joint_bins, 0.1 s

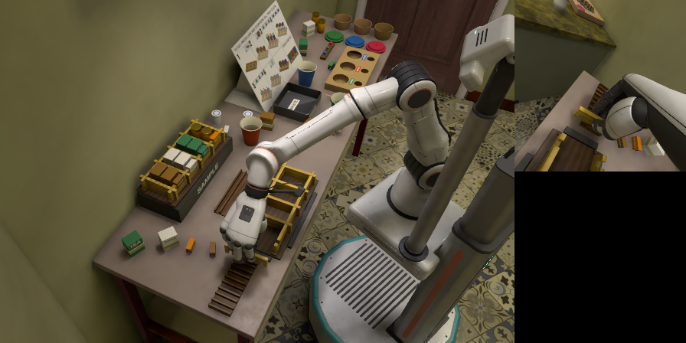R joints -62 19 104 33 49 -96, 227 574 69, 0 0 -100, -42 91 0, 4, tips 21 53 177, 34 78 179, 9 79 178, -14 57 87, -30 57 78. Torso joints 461. Base. Camera -296 1007 1188, 50 -44 -75, -64 -77 1

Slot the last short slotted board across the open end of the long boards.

131 120 131 123 134 128 0 128 128 128 128 128 128 128 128 128 128 128 128 128 128 128 128 128 128 128
